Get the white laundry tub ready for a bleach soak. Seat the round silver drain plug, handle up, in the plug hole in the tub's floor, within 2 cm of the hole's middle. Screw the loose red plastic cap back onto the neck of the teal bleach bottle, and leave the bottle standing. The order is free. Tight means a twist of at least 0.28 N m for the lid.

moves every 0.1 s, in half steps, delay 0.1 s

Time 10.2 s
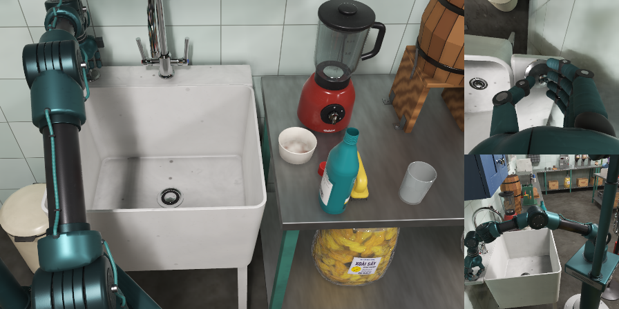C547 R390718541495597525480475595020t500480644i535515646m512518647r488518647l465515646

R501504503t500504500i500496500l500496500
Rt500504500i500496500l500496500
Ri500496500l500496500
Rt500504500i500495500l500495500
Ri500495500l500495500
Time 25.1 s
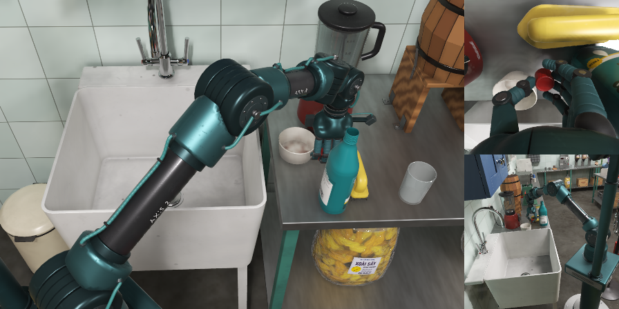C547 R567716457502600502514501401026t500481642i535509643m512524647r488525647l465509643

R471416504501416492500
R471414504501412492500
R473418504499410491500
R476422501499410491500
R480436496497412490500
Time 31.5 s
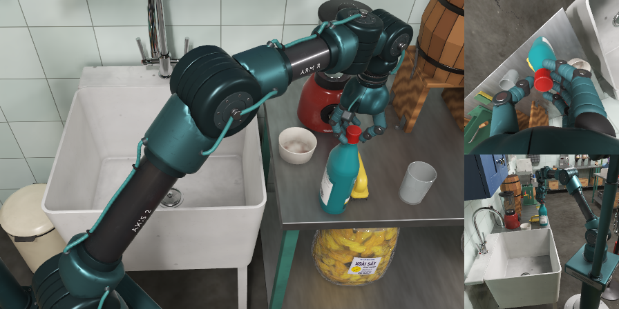C547 R572674428501600500428500570026t500479644i535509643m512523646r488523646l465509643

R500520496499594502500t500525488m500486497r500486497
R497522497499592502500
R497524497500592500500
R497524497499592502500
R496526499499594502500
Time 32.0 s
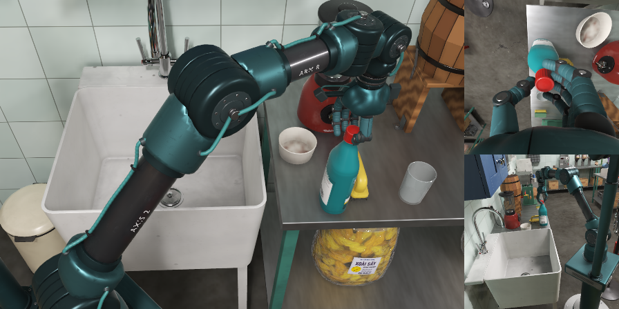C547 R571674427501600501506499600025t500481642i535509643m512525646r488525646l465509643

R496528499497594501500
R496528500497594503500
R496530500499594504500
R497532501499592504500
R497532501498592506500
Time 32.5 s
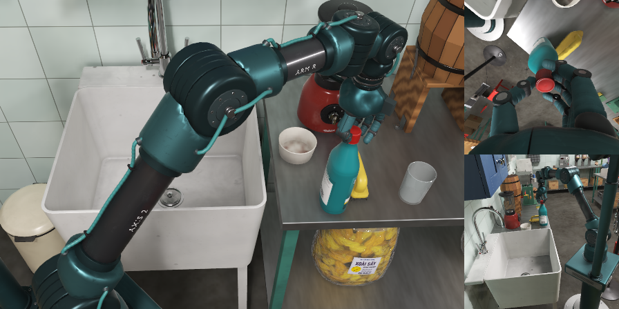C547 R570675427502600502580497560025t500482642i535509643m512525646r488526646l465509643

R497534503498594506500
R499534504498594506500
R499532502498592506500
R499532502498594506500
R501532503498594506500
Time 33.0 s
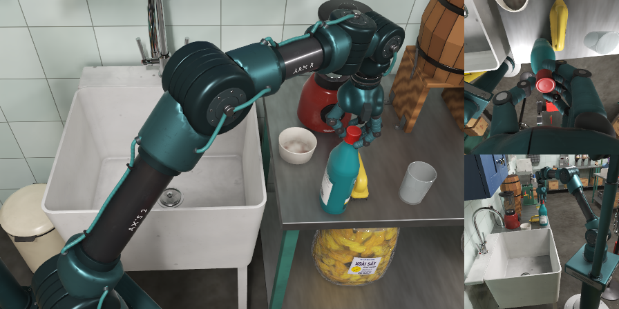C547 R570675429502600501598498479025t500483642i535509643m512526646r488526646l465509643

R501532503500594506500
R502532501500594506500
R502532501500594506500
R504532501500592504500
R504532500500590504500
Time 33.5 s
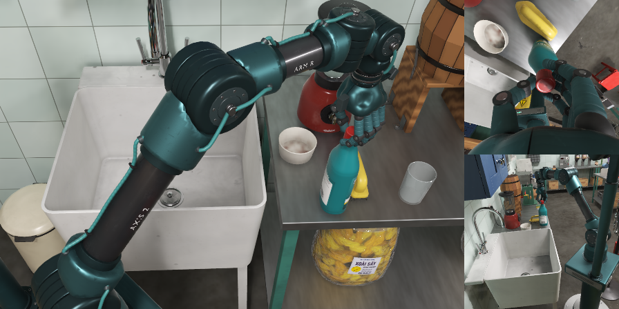C547 R571675430502600500548499412025t500483642i535509643m512526646r488526647l465509643

R504532501500580504500
R502532501500550504500
R500532500501520503500
R500530500501506503500
hold
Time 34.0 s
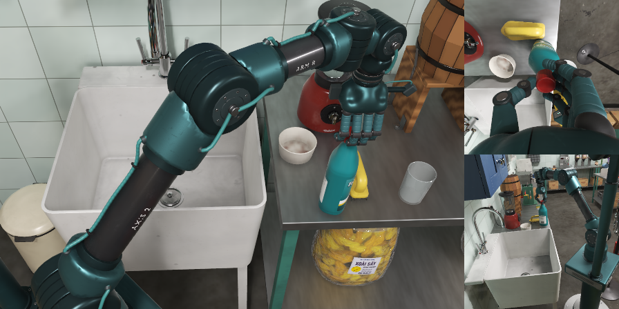C547 R571675430502600499504499400025t500483641i535509643m512526646r488527647l465509643

hold
R501522498501498503500
R501514496501494503500
R501508496503494503500
R500502496503494503500
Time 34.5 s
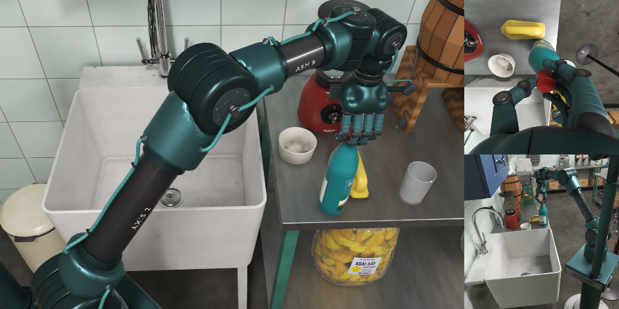C547 R571675430501600499508499400026t500483642i535509643m512526647r488527647l465509643

R500502496502496501500
R501502498
hold
hold
Rt500516493m500486497r500486497
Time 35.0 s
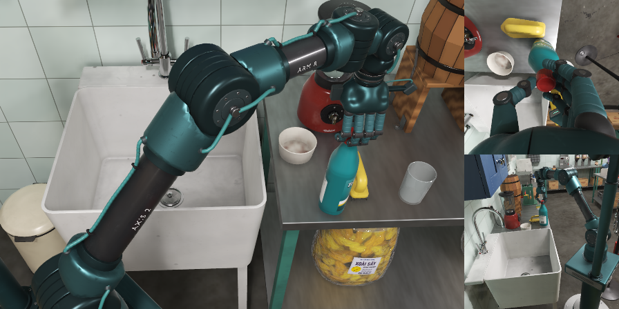C547 R571674429500600499510499400026t500483642i535509643m512526647r488527647l465509643

Rt500506498m500495499r500495499
Rt500499500m500501500r500501500
Ri500501500l500501500
Ri500502500m500501500r500501500l500502500
Rt500500499m500501500r500501500
Rt500498500i500504500m500503500r500503500l500504500
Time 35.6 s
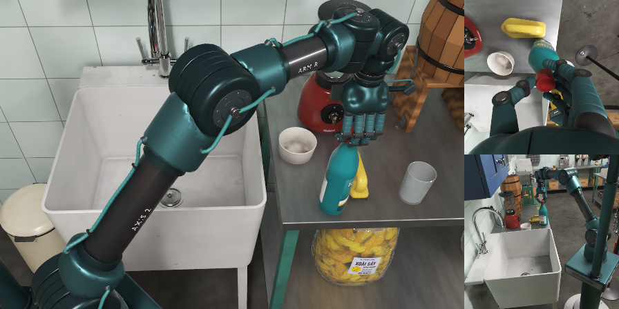C547 R571675429500600500510500400030t500481642i535510643m512528647r488529647l465510643

Rt500492501i500511502m500507500r500507500l500511502
Rt500485502i500518503m500509500r500508500l500518503
Rt500481502i500518503m500506500r500506500l500518503
Rt500487501m500502499r500502499
R500500500t500494501i500507501r500499500l500507501
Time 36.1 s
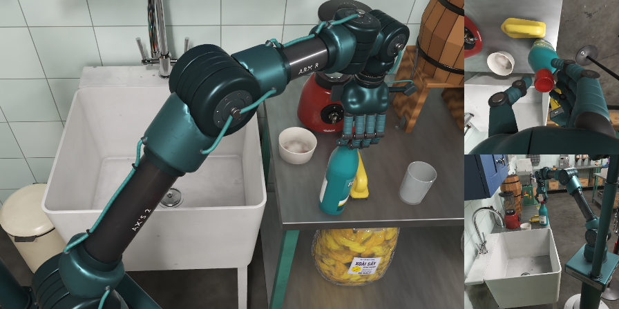C547 R571675429500600500510500400050t500468644i535528646m512536647r488536647l465528646

Rm500498499r500498499
R500494500i500502500m500497500r500497500l500502500
R500486500m500498500
R496474499501500498500
R490462494503500497500
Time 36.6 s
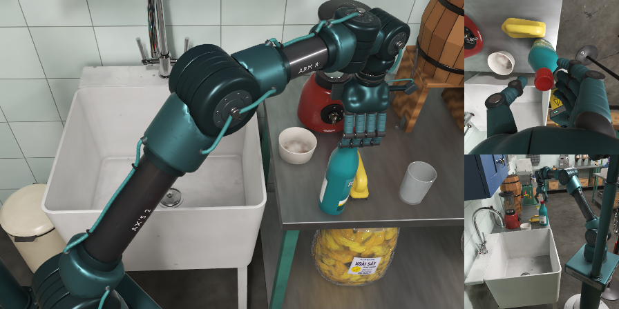C547 R571673429500600500510500400051t500464645i535533646m512533646r488533647l465532646

R476448484506500491500
R463438473510500485500
R449430465515500478500
R440430457517500474500
R441436460515500474500
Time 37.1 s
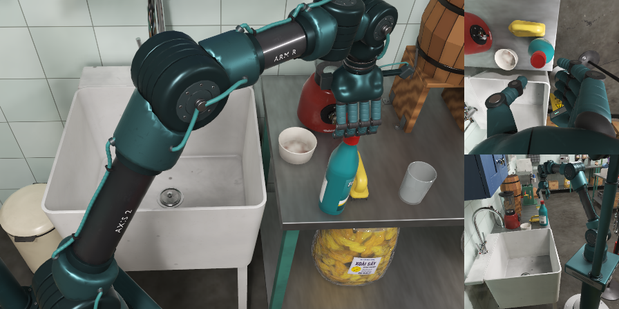C547 R562657423514599509510508401051t500464645i535533646m512533646r488533647l465533646

R449446465512500479500
R465462475510500487500
R478478485506500491500
R490492494502500494500
hold
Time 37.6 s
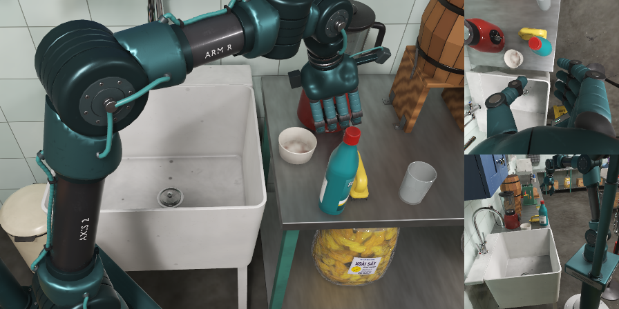C547 R552647416529594518512515402051t500464645i535533646m512533646r488533647l465533646

hold
R502500501
hold
hold
hold
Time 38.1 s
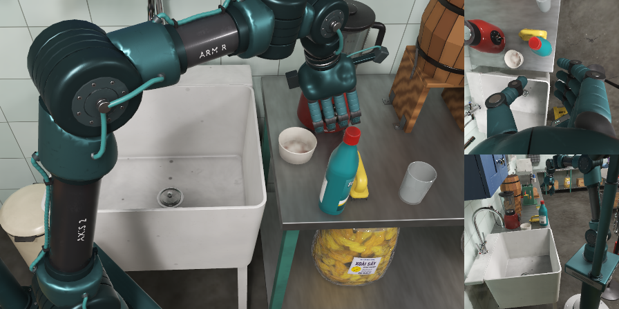C547 R552646416529594518512515402051t500464645i535533646m512533646r488533647l465533646

hold
hold
hold
hold
